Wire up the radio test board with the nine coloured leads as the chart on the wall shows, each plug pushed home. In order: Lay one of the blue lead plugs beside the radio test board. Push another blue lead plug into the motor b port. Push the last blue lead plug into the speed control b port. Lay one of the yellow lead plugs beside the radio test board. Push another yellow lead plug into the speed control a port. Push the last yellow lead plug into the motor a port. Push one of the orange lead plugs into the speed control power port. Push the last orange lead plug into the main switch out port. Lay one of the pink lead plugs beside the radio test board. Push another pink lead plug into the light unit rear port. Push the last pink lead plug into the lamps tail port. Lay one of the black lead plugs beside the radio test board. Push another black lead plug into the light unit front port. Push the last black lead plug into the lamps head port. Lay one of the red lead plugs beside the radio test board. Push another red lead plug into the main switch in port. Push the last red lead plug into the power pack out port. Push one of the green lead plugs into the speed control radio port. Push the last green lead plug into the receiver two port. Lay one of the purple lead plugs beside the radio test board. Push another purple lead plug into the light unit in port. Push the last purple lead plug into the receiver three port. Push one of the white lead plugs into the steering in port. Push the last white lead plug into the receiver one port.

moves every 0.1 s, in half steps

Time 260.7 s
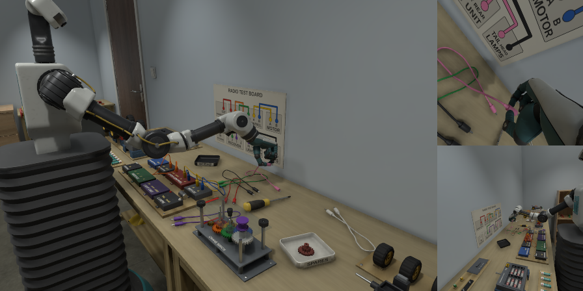C518 R545609513520593470581501559000t517536606i520557608m506545562r490542556l478542551e440580493

R496356500501484502500t503515491i503484490r500501499
R497352499501482502500t502512493i500487492
R497354499502480504500t503515491i502485490
R497354499503478501500t503514492
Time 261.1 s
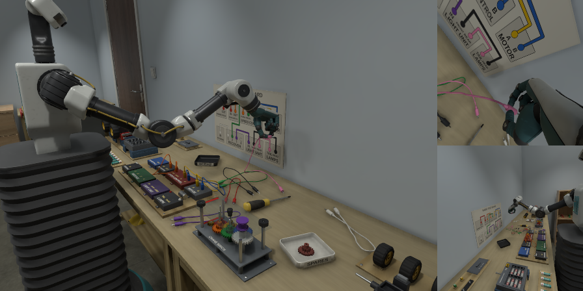C518 R545581513523594473572502569000t517536606i519557608m506545562r490543556l478542551e447570492

R495356498504476498500t502511495i500488493
R494354501502476495500t502511494
R495354498503476492500
R493356499506476488500
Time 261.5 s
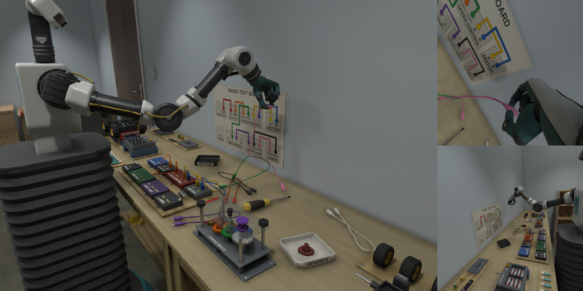C518 R545552513531593480560497580000t518536606i518557608m506545562r490543556l478542551e453555493

R493356499507478483500t502513493i503487492
R492366497511482472500t502512493
R490376498515488466500t501511494i502488493
R483406501519492466500t502513493i503487492
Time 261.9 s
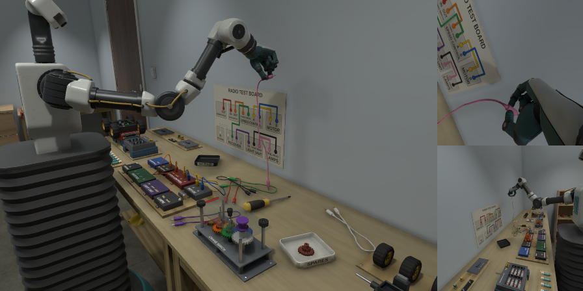C518 R544527513550586492548480585000t517536606i521557608m506545562r490543556l478542551e456546491

R471432509518492469500t502512493
R444452522518484473500
R417460535518476478500
R393474549514470487500t502514492i503486491
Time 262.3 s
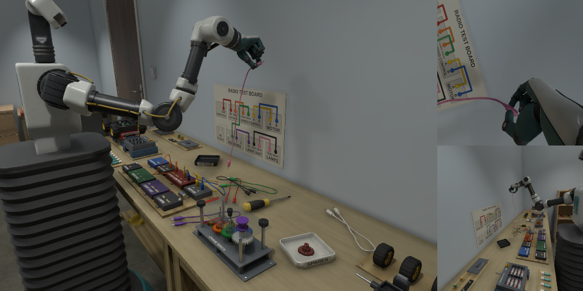C518 R533517518564576509533462587000t518536606i518557608m506545562r490543556l478542551e455554484

R381486557508468494500t502517490i504484489
R380494560502468499500t502519489i504482488
R387496556498470501500t503521487i505480486
R405498548496474502500t503523484i505478483
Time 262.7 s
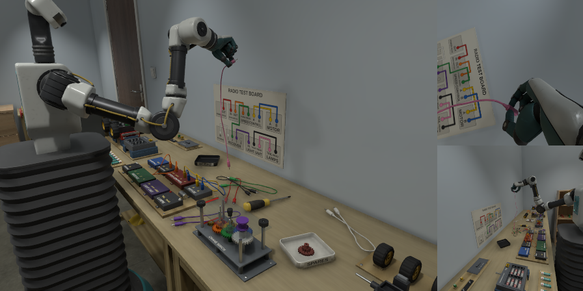C518 R510516530563574523513461591000t517537605i518557608m506545562r490543556l478542551e453561482

R425500538496480502500t504524484i506477482
R455498522496488502500
R480496509t504522486i505478484
Rt503518489i504482487m500501499l500500499
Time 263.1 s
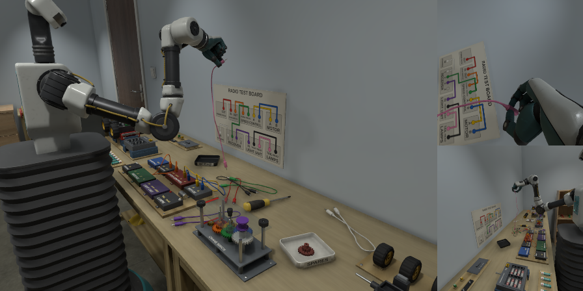C518 R503516534561575526507462592000t517537605i518557608m506545562r490543556l478542551e452562485

Rt502514492i503485491m500501498r500501498l500501499
Rt502511494i502488493m500500499r500501499
Rl501500500
Rm500500501r500500501
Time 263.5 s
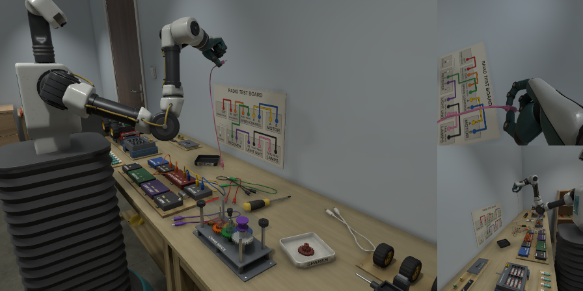C518 R503516534560575526507462592000t516537605i525556608m506545561r490544555l478543550e452562485

hold
R496496502
hold
hold
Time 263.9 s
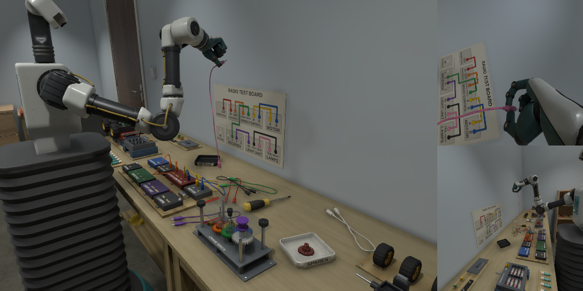C518 R503516534560575526507462592000t515537605i525556608m506546562r490544556l478542550e452562485

Rt505511494r500499500
hold
hold
B500503500
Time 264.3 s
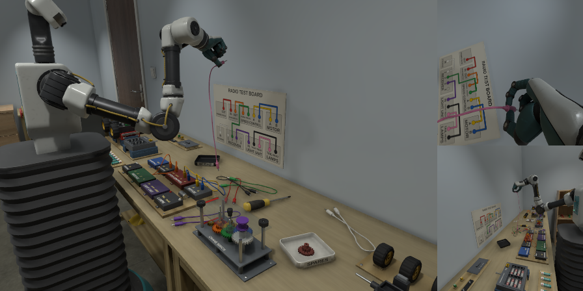C518 R503516534560575526507462592000t516537606i525556608m506546562r490543556l478542550e452562485

B500510500
Rt505511494i496488492l500500501 B500520500
B500530500
R490494511 B500538500
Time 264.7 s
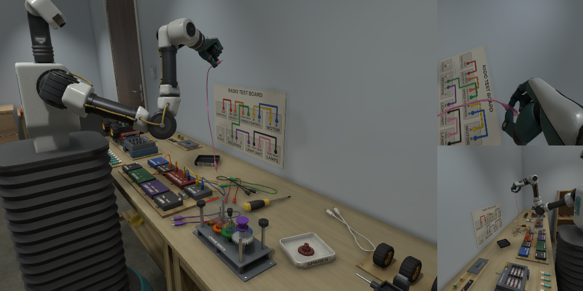C518 R499517539560575526507462592000t518536606i519557608m506546562r490543556l478542551e448562492

Ri502489494 B500546500
B500553501
B500560501
Ri499488492 B500564500
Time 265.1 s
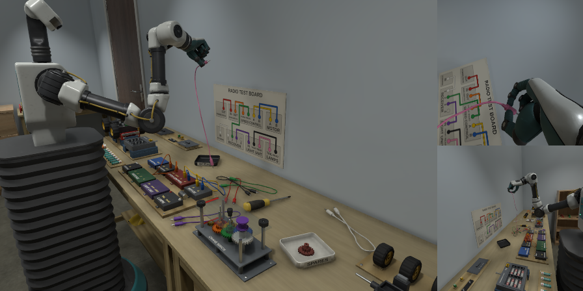C518 R484516561560575526507462592000t519536606i523556609m506546562r490543556l478542551e435562511

B500567500
B500570500
B500571501
B500569500
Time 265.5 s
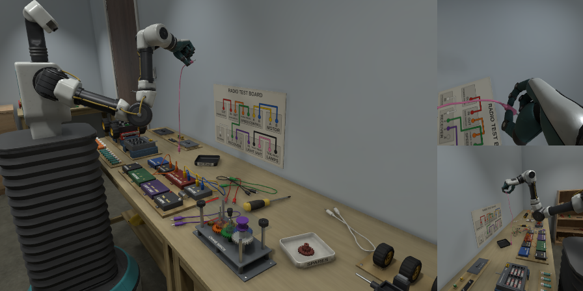C518 R467516586560575526506462592000t519536606i522557608m506546562r490543556l478542551e419562534

B500568500
B500566500
B500562501
B500557501
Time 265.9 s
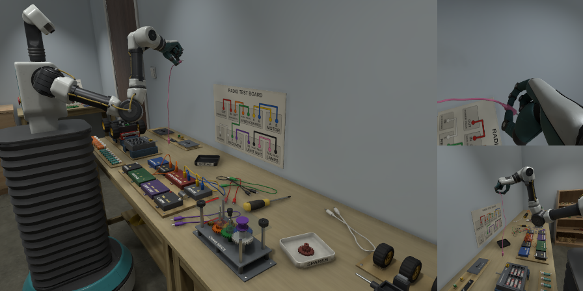C518 R452516608560575526507463592000t519536606i522557608m506546562r490543556l478542551e403562556

B501549500
B501541500
B500533500
B499524500
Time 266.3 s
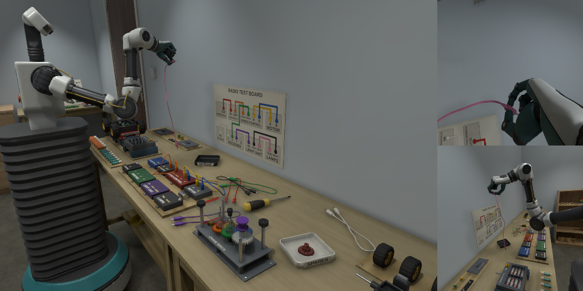C518 R442516623560575526507463593000t519536606i522557608m506546562r490543556l478542551e393562571

B500514500
B500506500
hold
hold
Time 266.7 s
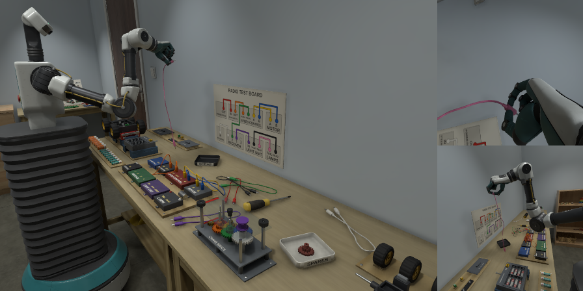C518 R441517624560575526507462592000t519536606i522557608m506546562r490543556l478542551e391562574

hold
hold
hold
hold
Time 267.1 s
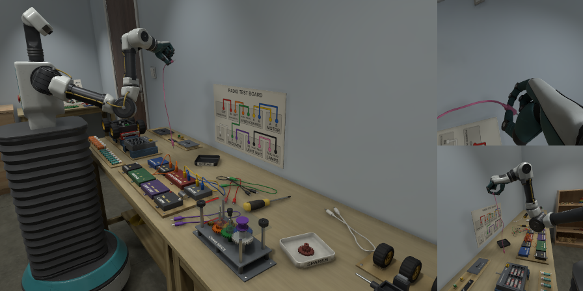C518 R441516624560575526506462592000t519536606i522557608m506546562r490543556l478542551e391562575

hold
hold
hold
R496496502
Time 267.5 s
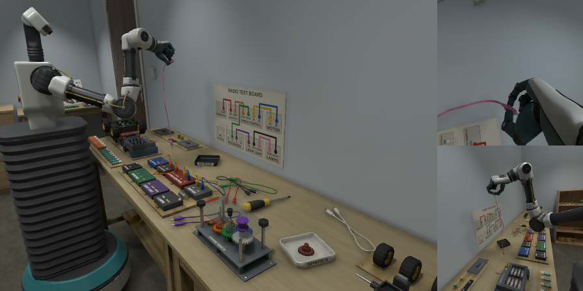C518 R441516624560575526507462592000t519536606i522557608m506546562r490543556l478542551e391562575

hold
hold
hold
hold
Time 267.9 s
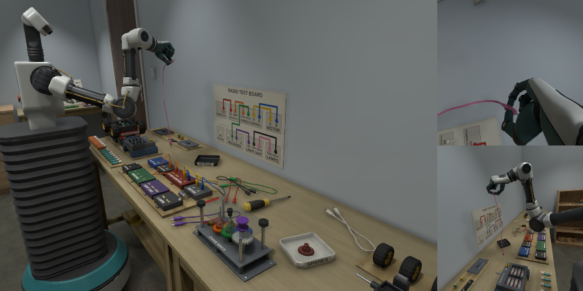C518 R441516624560575526507462592000t519536606i522557608m506546562r490543556l478542551e391562575

hold
R500528496
R504562489502502499500
R508598480t503514493i499487492
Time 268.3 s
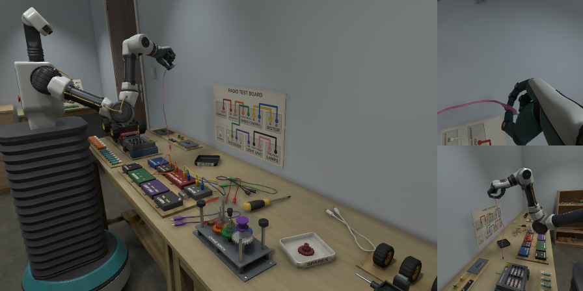C518 R442525623561575526507462592000t519536606i522557608m506546562r490543556l478542551e389566570

R514612473501502502500t503512494i499488493
R519620465501508506500
R523618456501516511500
R527614445500524513500
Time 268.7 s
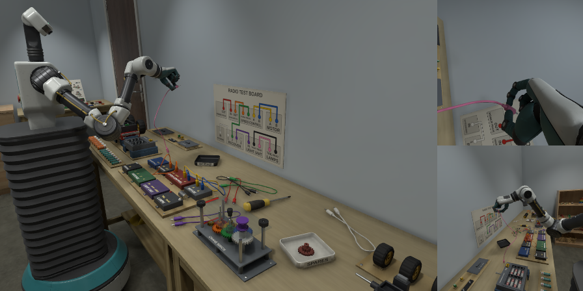C518 R447549615558578522516462591000t519536606i524556609m506546562r490543556l478542551e379578547

R532610438497530517500i497488492
R536606432496534520500
R541606427496538520500
R542600425493540519500i500489493
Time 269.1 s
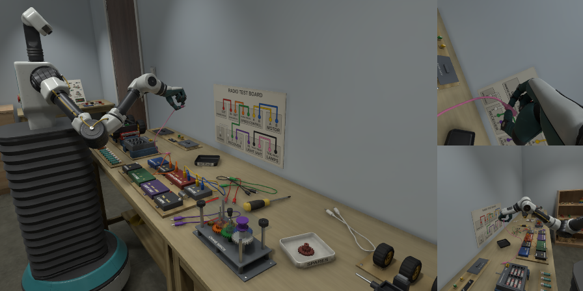C518 R454572600551586507542468585000t520536606i519556608m506546562r490543556l478542551e371580533

R542598422492542520500t502513493i501490494
R540590426492540520500t502515491i503488493m500499501
R537586429491538518500t501518489i503485491
R538586426490538516500t502520487i504483489
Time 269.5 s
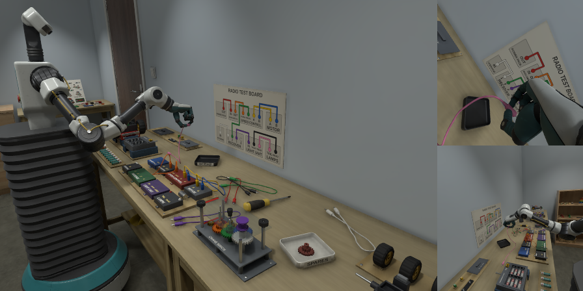C518 R462591584539592490567480571000t521536606i518557608m506545563r490543556l478542551e367583532

R541594423488540517500t502522485i505481487
R543598419485540516500t502523483i505479485
R543598419485536516500t501524483i505478484
R543598419486530513500
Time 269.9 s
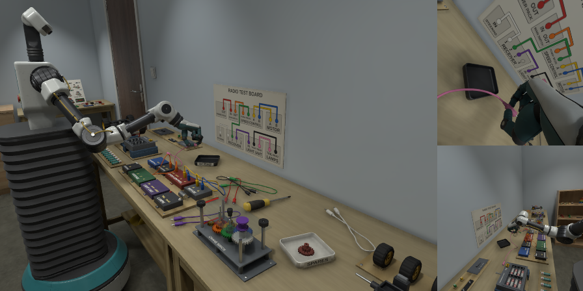C518 R471611567523594473585494553000t521537606i518557608m506545563r490543556l478542551e367587539

R542596420487526511500
R536584432489516505500
R530568441
R528558442
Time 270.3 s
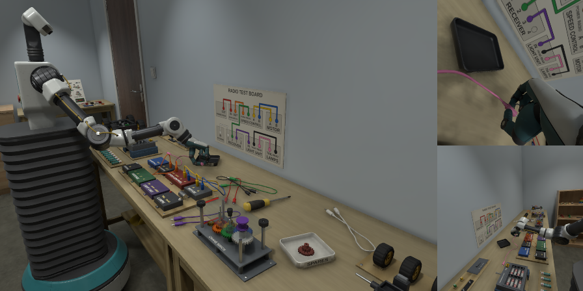C518 R478628553516593466590501544000t521537606i519557608m506545563r490543556l478542551e370587545

R528550438
R525538446
R517526461
R508510480
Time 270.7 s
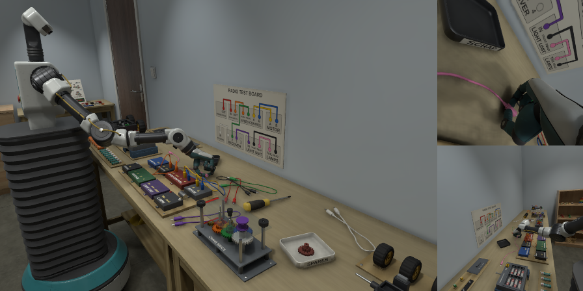C518 R483637543516593466590500545000t521537606i519557608m506545563r490543556l478542551e374583547

R501500493t500520486i504481487m500501499l500500499
Rt499516489i503484490m500501498r499501498
Rt498512492i502488493
Rt499511493i502489494r500501500
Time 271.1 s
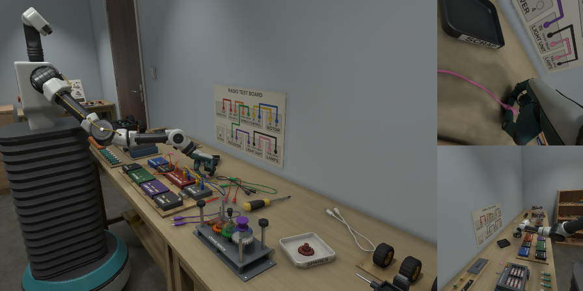C518 R483637542517593466589500545000t519536606i521557608m506546561r490544554l477542550e375583547

Rm500500501r500500501
hold
Rt503510494
Rt501505498i499495498
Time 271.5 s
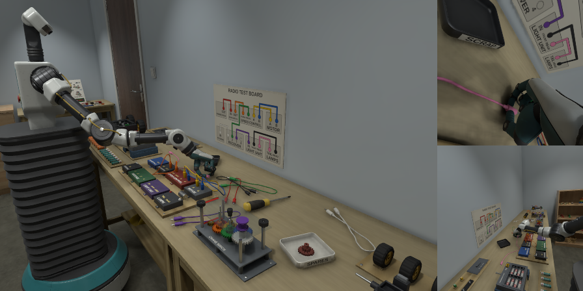C518 R483637542517593466589500545000t517536605i521557609m506546562r490544555l477542550e375583547

Rt500499500i501500500m500500499
Rt500498500i502502500
Rt500496500i502504499
Rt500493501i500508499m500499504r500499502l501498503
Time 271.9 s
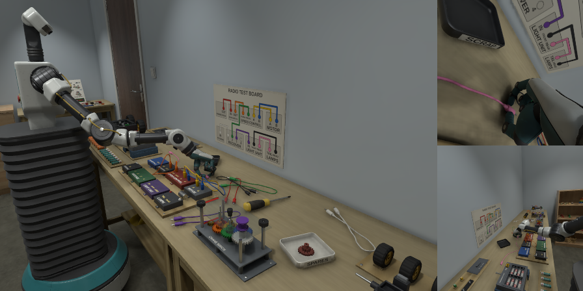C518 R483637542517593466589500545004t517534605i522559609m506546561r490544555l477542550e375583547

Ri497507499m500499506r500498505l500499503
Rt501498501i497504500m500498509r501496505l500499504
Rt501500500i497500500m500499508r500498506l501497504
Rr500500504l501498505
